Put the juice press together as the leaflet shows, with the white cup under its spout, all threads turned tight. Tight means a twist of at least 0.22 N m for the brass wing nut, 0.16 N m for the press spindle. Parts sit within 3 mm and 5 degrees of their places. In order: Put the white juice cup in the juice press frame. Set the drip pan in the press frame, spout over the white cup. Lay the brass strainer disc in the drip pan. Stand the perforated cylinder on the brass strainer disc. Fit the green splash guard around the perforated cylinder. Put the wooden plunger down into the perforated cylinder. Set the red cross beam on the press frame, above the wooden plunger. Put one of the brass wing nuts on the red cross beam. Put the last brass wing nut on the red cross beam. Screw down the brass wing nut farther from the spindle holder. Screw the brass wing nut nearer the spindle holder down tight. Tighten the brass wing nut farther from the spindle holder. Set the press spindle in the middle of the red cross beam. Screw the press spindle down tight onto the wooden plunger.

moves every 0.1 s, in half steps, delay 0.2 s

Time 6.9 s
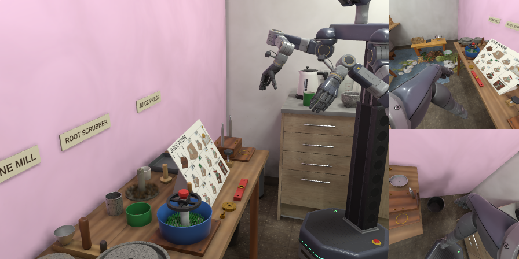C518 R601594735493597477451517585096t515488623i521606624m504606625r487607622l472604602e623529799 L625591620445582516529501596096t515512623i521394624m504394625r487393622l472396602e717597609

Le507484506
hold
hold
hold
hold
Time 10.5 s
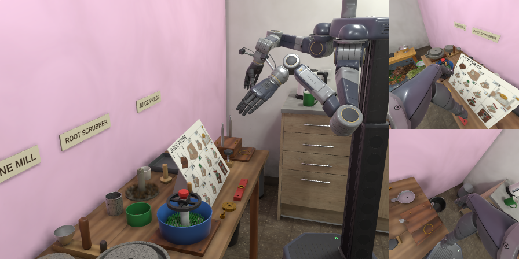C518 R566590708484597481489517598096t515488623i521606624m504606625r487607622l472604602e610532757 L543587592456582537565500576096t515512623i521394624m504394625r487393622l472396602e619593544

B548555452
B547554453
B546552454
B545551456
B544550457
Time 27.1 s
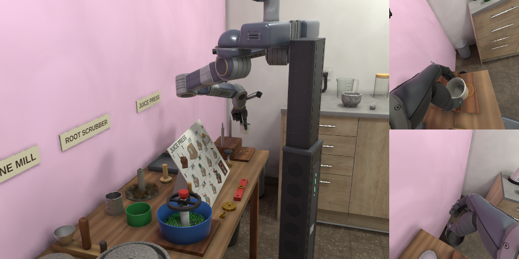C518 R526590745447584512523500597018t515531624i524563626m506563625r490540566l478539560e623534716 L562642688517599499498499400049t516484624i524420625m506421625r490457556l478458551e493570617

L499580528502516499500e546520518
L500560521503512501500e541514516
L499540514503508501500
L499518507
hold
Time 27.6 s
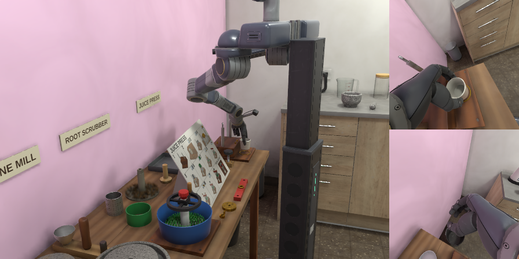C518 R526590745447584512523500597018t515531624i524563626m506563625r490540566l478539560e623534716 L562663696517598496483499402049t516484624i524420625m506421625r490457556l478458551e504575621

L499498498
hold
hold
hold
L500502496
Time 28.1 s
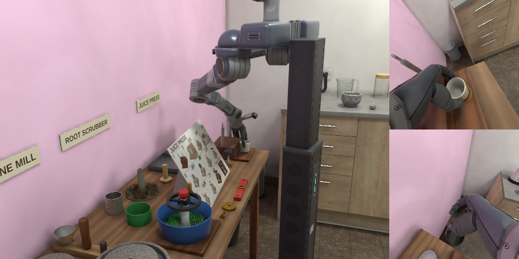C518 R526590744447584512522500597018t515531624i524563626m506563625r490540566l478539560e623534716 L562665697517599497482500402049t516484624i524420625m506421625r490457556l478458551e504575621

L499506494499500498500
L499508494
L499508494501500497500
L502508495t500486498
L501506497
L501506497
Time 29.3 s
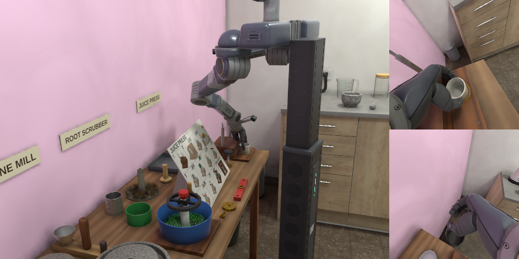C518 R526590744447584512522500597018t515531624i524563626m506563625r490540566l478539560e623534716 L562669697519598497482500402051t515485624i524419625m506420625r490457556l478458551e505578620

Lt500502500i500498500m500498500
Lt500503500i500497500m500497500
Lt500504500i500496500m500496500
Lt500509500i500493500m500493500r500502504l500501501
Li500495500r500501504l501502505
Lt500505500r500502507l500501504
Ll500501503
L502494499r500501505l500500502
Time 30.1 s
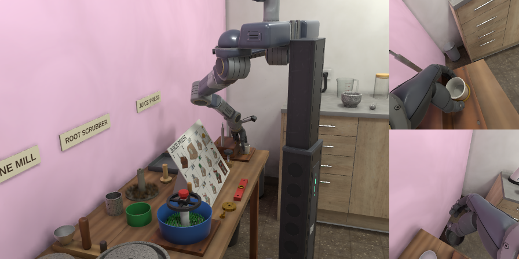C518 R526590744447584512523500597018t515531624i524563626m506563625r490540566l478539560e623534716 L562669696518598497482500402068t515494624i524412626m506412625r490459559l479460555e505578620

L500476500r500500504
L497456499r500500505l500500502
L496452497e477472504
L498458497r500499501l500500502
L500476496l501501502
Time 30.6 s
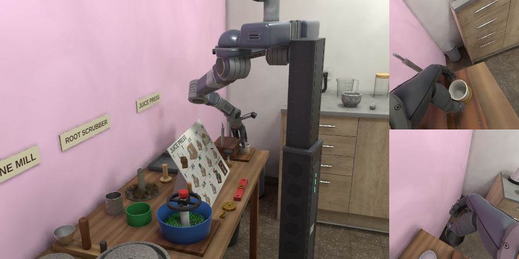C518 R526590745447584512523500597018t515531624i524563626m506563625r490540566l478539560e623534716 L561662697519598497482500402068t515495624i524412626m506412625r490461566l478460558e502574620

hold
L501498497
hold
R501502497 L498494497t500504500i500496500m500495500
R493518492497502499500 L489478488500494500500t500509500i500491500m500491500
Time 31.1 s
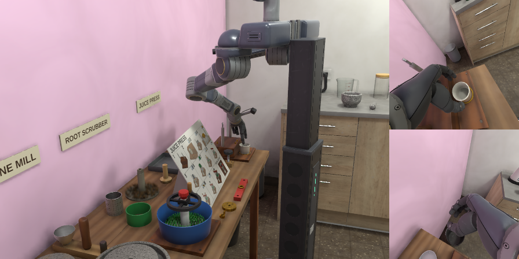C518 R526590744447584512523500597018t515531624i524563626m506563625r490540566l478539560e623534716 L561659697519598497482500402068t515495624i524412626m506412625r490460566l479461559e500573620

R486538487494504494500 L478458478501490497500
R480560484491504491500e457528517 L466436468501484497500m500495500
R474578482487506489500e447534520 L457420464500480496500
R473588481486506487500e437540519 L454412462500480496500e435468461
R472592479482508485500e433544515 L452410458498480497500e439464461
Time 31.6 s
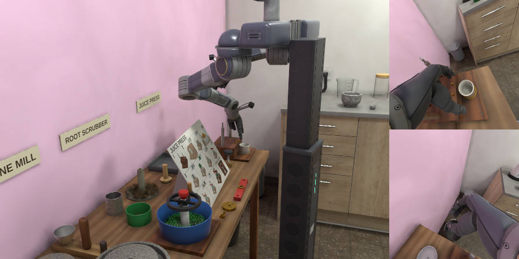C518 R522603742452587508526506596018t515531624i524563626m506563625r490540566l478539560e615540719 L554646691521598499493501400086t515504624i524403626m506403626r490460566l479461559e488569613

R470592480480510484500e428546510 L453408457498478497500e445464459
R470592480477510483500e428546506 L453408457500478496500e448462456
R470592480476510481500e428548499 L450410455500478496500e451460454
R470592480474510482500e428550494 L445414451498476497500e455460447
R470592480475510484500e430550489 L439426444500472496500e459468438
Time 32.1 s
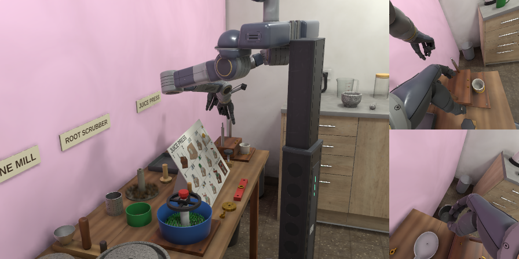C518 R514629737466594493536520591018t515531624i524563626m506563625r490540566l478539560e596553721 L541621681524597505514501401086t515504624i524403626m506403626r490460566l479461559e473560601

R473592481476508486500e430552482 L433436441500470496500e457476428
R473592481480508488500e432554476 L426450436502468495500e462484416
R473590481483508491500e433552471 L420464430502466495500e465490405
R474582482486506492500e438548466 L416476428502464495500e474498396
R478572485488504495500e444542465 L414486429502464495500e481502392
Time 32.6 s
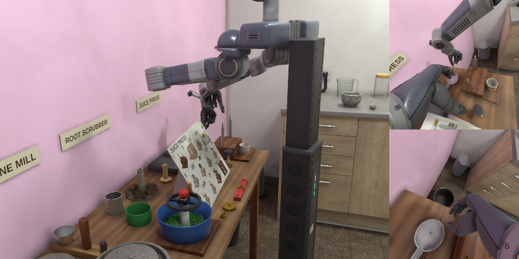C518 R506655731477594475546533582018t515531624i524563626m506563625r490540566l478539560e578567716 L521605666526596514542501409086t515504624i524403626m506403626r490460566l479461559e462554580

R486554487493504495500 L414490429503464494500e492502388
R491536491496502497500 L416490428504464495500e500500385
R495516496 L416490428503464496500e510502387
R502504499 L417490429503464496500e519500391
L417490429504464495500e529496392
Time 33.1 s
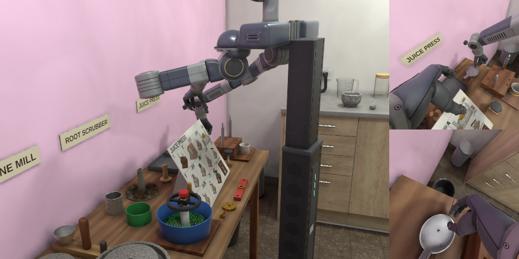C518 R502669728480593468550537578018t515531624i524563626m506563625r490540566l478539560e568574709 L498602647524594526570501429086t515504624i524403626m506403626r490460566l479461559e461555548

L417490429505464497500e537494397
L417490429505464497500e543494405
L417490429505462497500e546494415
L417490429505462497500e549496424
L418490431503464498500e548498434
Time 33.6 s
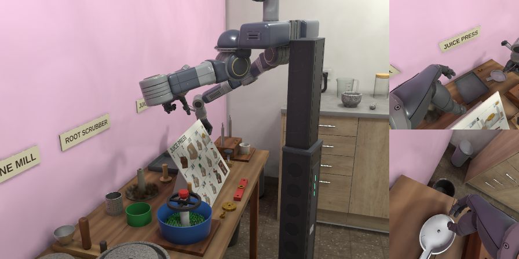C518 R502669728480593469550537578018t515531624i524563626m506563625r490540566l478539560e568574709 L474599628517591538590501457086t515504624i524403626m506403626r490460566l479461559e471554520

L418490431504464500500e547498444
L418488431506462499500e545498450
L418488431506462499500e540500462
L419490433506464499500e535500469
L424496437504466500500e525502479
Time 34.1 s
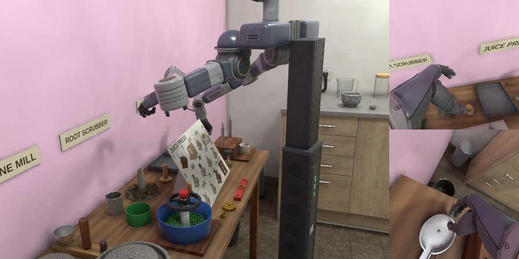C518 R502668728480593469550537578018t515531624i524563626m506563625r490540566l478539560e568574709 L451596610504589546600501491086t515504624i524403626m506403626r490460566l479461559e485553505

L435500445504470500500e520510487
L455508461504476500500e514518492
L477516479503484501500e506520499
L493512492e499510503
hold
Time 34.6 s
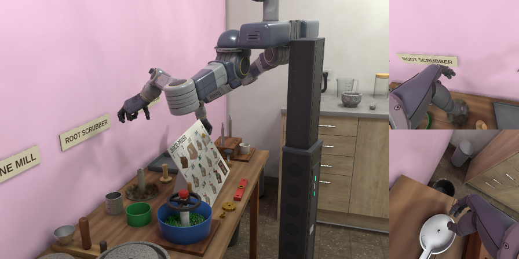C518 R502669728480593469550537578018t515531624i524563626m506563625r490540566l478539560e568574709 L435598597492587550599500516086t515504624i524403626m506403626r490460566l479461559e491556501

hold
hold
hold
L502498499
hold
R503498501
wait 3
R502514499
R502530499
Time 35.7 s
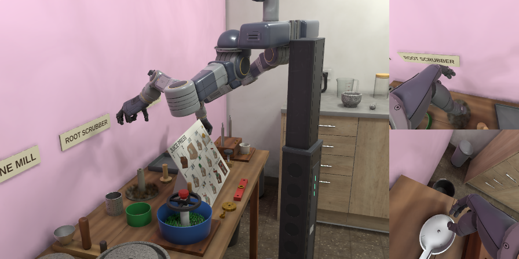C518 R502668729480593469550537578018t515531624i524563626m506563625r490540566l478539560e568574709 L434598597492587549599500516086t515504624i524403626m506403626r490460566l479461559e491556501

R502534499
R503530501
R503526501
R503520501
R503510498
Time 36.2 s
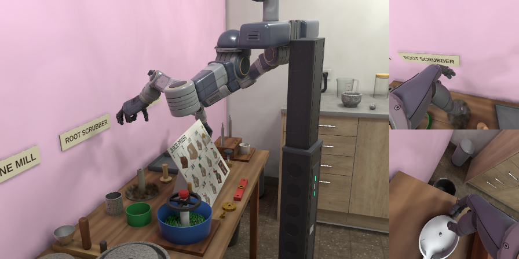C518 R502676729480593469550537578018t515531624i524563626m506563625r490540566l478539560e565579705 L434598597492587549599500516086t515504624i524403626m506403626r490460566l479461559e490556501

hold
hold
Rt500504500i500497500m500496500
Rt500505500i500496500m500495500
Rt500505500i500496500m500495500
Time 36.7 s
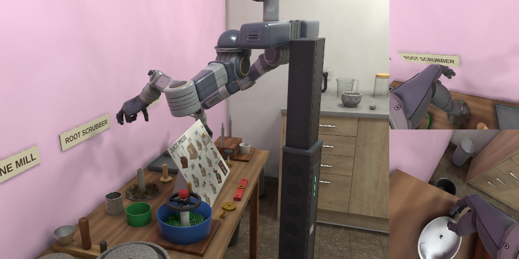C518 R502678729480593469550537579016t515531624i523561625m506562625r490540566l478539560e564579705 L434598597492587549599500516086t515504624i524403626m506403626r490460566l479461559e490556501

Rt500505500i500496500m500495500
Rt500504500i500496500m500495500
Rt500504500i500496500m500495500
Rt500505500m500495500
Rt500504499i500499500m500498499r500500499
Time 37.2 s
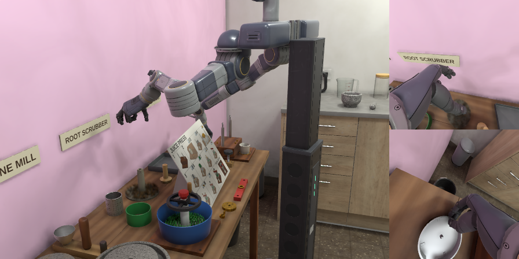C518 R502678729480593469550537578002t515538625i523554625m507555626r490540566l478539560e564580705 L434598597492587549599500516086t515504624i524403626m506403626r490460566l479461559e491556501

Rt501511496i499496498m499496497r500500497l501500498
Rt502518492i498493496m499493495
Rt502518492i498492496m499492495r500500497l501500497
Rt502518493i498491497m499491496r500500497
Rt502517493i499492497r500500497l501500497
R502498499498500501500r500500497
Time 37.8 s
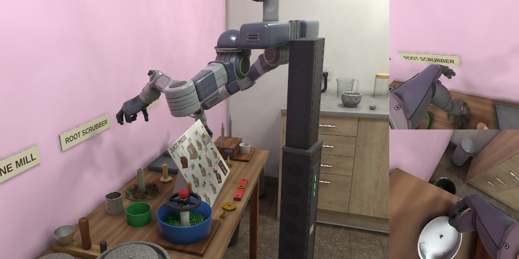C518 R502678729480593469550537579000t515540624i523553625m506554625r490540563l479539557e564580704 L434598597492587549599500516086t515504624i524403626m506403626r490460566l479461559e491556501

Rr500500497l500500498
Rl500500498
R502494499r500501497l500500498
R503478501
R503460501
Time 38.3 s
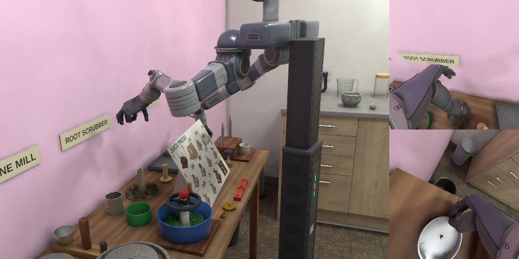C518 R502678729480593468550537578000t515540624i524553625m505553625r490540559l479539554e564580704 L434598597492587549599500516086t515504624i524403626m506403626r490460566l479461559e491556501

R503446501498494501500r499501499l500501499e517468527
R501440502498484501500
R495446507498474501500
R491456512496466500500r500501499l500501499
R486462517496464500500 L502500499
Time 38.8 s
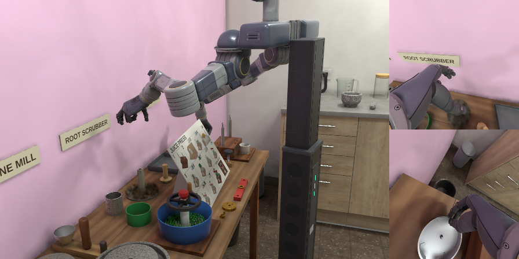C518 R502666729482593467543538582000t515540624i524553625m505553625r490541557l479540552e569572711 L434598597492587549599500516086t515504624i524403626m506403626r490460566l479461559e491556501

R486466517497464502500
R492470511497462502500
R502474503497462502500
R509478495497464502500e516484512
R513478490498464501500
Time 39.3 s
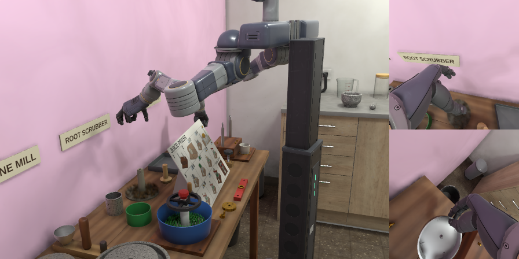C518 R499658733495592460513540591000t515540624i524553625m505553625r490542556l478541551e571568713 L434598597492587549599500516086t515504624i524403626m506403626r490460566l479461559e491556501

R517480486497464499500
R518482483497464499500
R522484481497462499500
R523484480496462500500
R526486476495464498500e524488510
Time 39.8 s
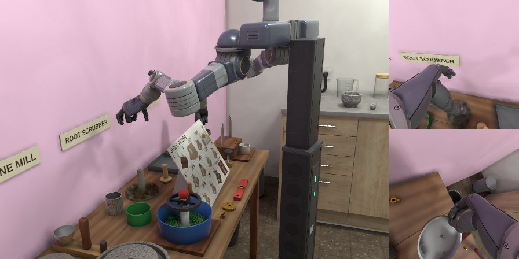C518 R503653729509591459481542589000t515540624i524553625m505553625r490542556l478541551e578565716 L434598597492587549599500516086t515504624i524403626m506403626r490460566l479461559e491556501

R528486476496464497500
R528486476497464499500
R527488474497464499500
R528490473497462499500
R528490473497462499500
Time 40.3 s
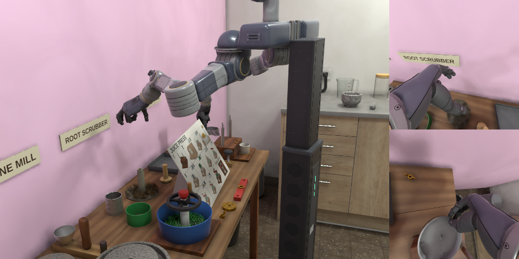C518 R511649723524590463452544576000t515540624i524553625m505553625r490542556l478541551e586563719 L434598597492587549599500516086t515504624i524403626m506403626r490460566l479461559e491556501

R530492472496464497500e518490504
R530496472496464497500e515490503
R530502472496464497500e514496501
R530508472496464497500t501517494i498492497r500501500l500501500e516502500
R528516473496466497500e511506499
